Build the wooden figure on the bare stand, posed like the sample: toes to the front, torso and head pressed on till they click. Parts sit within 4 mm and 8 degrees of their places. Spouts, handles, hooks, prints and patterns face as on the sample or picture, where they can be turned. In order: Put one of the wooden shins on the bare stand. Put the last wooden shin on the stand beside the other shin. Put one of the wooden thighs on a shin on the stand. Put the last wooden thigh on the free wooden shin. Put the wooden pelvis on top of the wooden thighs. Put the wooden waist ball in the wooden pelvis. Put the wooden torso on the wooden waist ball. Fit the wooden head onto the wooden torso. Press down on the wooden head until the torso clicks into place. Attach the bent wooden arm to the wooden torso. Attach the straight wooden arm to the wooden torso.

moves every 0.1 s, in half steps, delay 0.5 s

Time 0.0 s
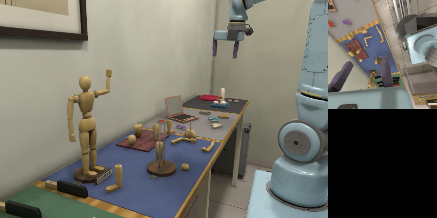C514 R571509489501599512580506441072e605458409

hold
B500497500
B500488500
B500475500
B500463500
B500454500
B500446500
B500441501
B500437501
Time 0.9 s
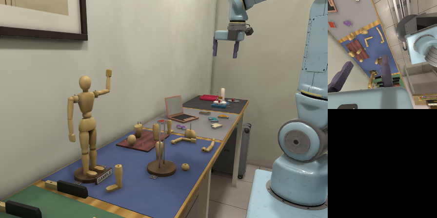C514 R572509491501599512580506441072e606458410

B500438500
B500440500
B500445500
B500452500
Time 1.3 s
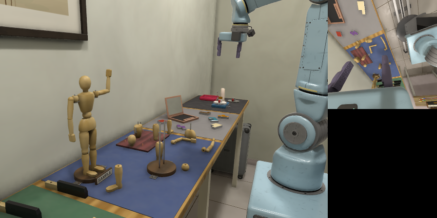C514 R581509511501599512580506441072e614458428

B500461500
B500472500
B500484500
hold
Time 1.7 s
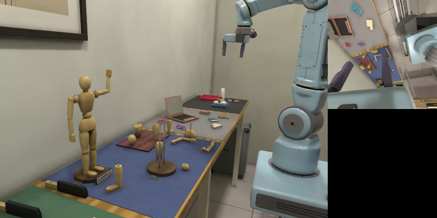C514 R592509532501599512580506441072e626458452

hold
hold
hold
hold
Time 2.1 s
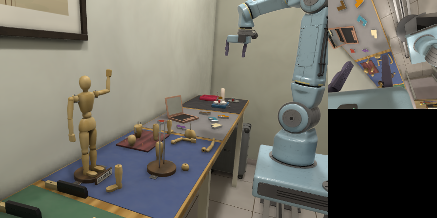C514 R600509549501599512580506441072e633458468

R487512498503492501467
R473526496506484500500
R459538493509476501500
R450546490511468502500
R448550490513466502500
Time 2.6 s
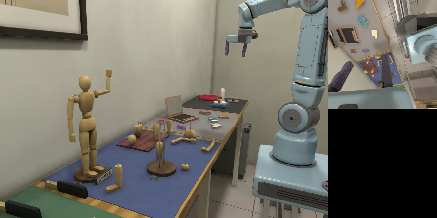C514 R599509549501599512580506441072e634458469

R446552489513466502500
R444550490513466502500
R444550490513466502500
R446550489514466504500
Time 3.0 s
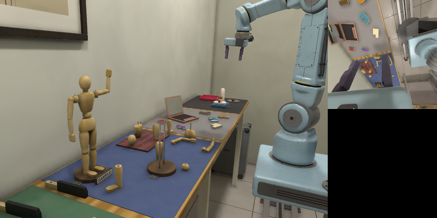C514 R594514548499599516586509450049e634458469

R446552491514466504500
R446550491511466502500
R444552490511466502500
R446550489513466502500
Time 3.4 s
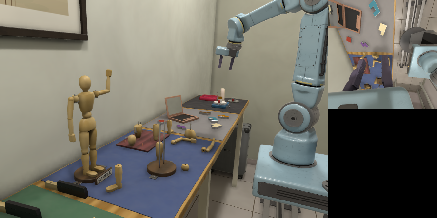C514 R582525546493597524596513475039e633458469

R445550487513466502500
R444550490513466502500
R446550489512466504500
R446552489512466504500
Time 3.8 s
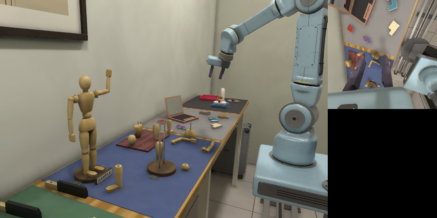C514 R570537544484594530599516502039e629458472

R446550489513466502500
R445550487513466502500
R445550487511466502500
R445550487511466502500
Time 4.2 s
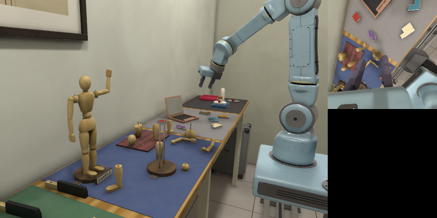C514 R558548542475591534595515529039e622459477

R446552489513466502500
R445550487513466502500
R445550487511466502500
R445550487511468502500
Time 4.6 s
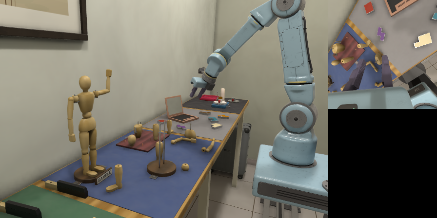C514 R546559540465587535584513554039e612461484

R449548488511470502500
R461536490510476503500e449524505
R473526495507482502500
R484514495504488501500
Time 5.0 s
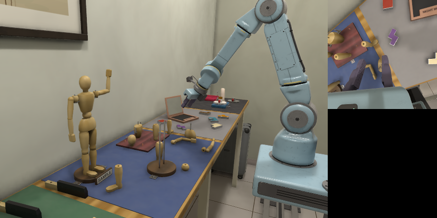C514 R534570537455583532567507574039e600465490

R491508499
hold
hold
hold
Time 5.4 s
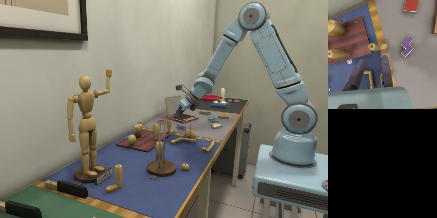C514 R523580535447580528549502587039e587471493

R489514504500498500500
R475530508
R470536512
R472534510503500501500
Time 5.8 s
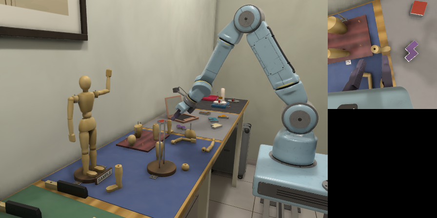C514 R521582534445579527544500590039e584473494

R477528508
R482522504
R491510503
R496504501
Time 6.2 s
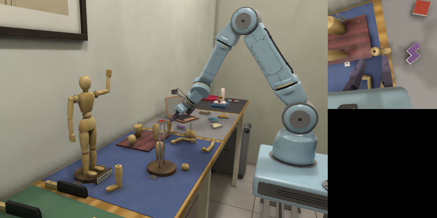C514 R519584535445579526543500590039e580475495

hold
R502500499500500500461
hold
hold
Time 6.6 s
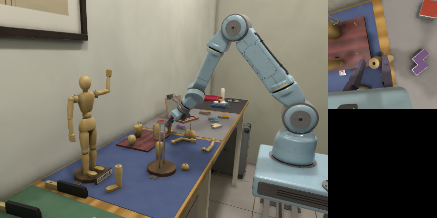C514 R513591537445579527543499590039e573481496

hold
hold
hold
R500496500
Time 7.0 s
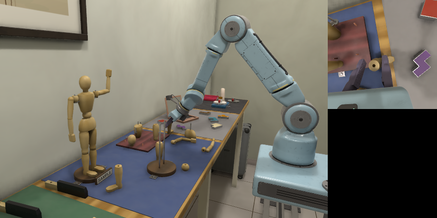C514 R513592537445579527543499590038e572481496

R499480498
R500462494500502500500
R497456473500512500500
R494456453498520501500
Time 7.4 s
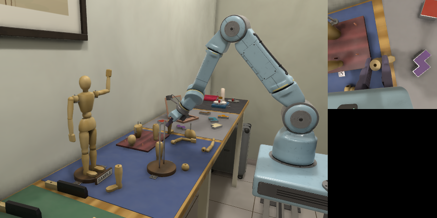C514 R513592537445579527543499590021e572481496

R494462445500524500500
R496470451500524500500
R493474449500524500500
R494474451502522499500
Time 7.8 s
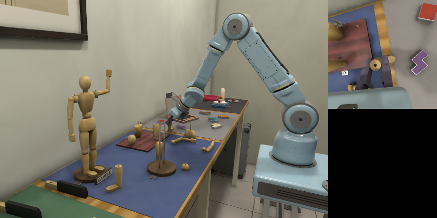C514 R513588537445579528544499590020e575479495

R493474449502522499500
R493476449500522500500
R494472445500524500500
R494468441499528498500e514512406
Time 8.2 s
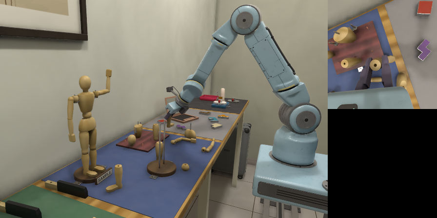C514 R511579526450579536558500582020e576474477

R494466434502528499500e518514411
R493464430502532499500e519520409
R492460422500534500500e519526409
R493458418500536500500
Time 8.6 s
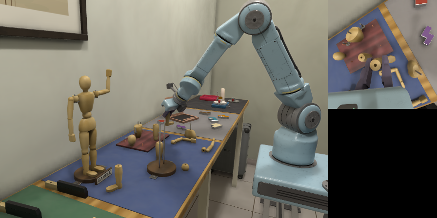C514 R510574516456579544571500571020e576475457

R493458418500536500500
R492460420501536497500
R494460420501536497500
R495462417500536500500
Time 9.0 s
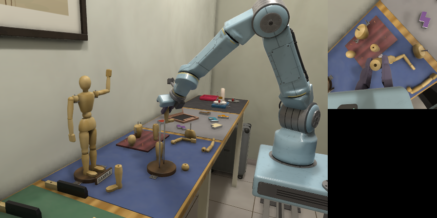C514 R509566502467578552585500553020e580478437

R495466417500536500500e493538456
R492468416499536498500e486542460
R492472416499536498500e479540469
R493478418499536498500e475540477
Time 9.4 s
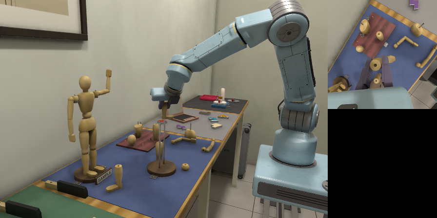C514 R507556484482578560596500529020e584484421

R494482415500538500500e470542481
R493488413500538500500e466544486
R492492416497536499500e462542494
R492498427497530499500
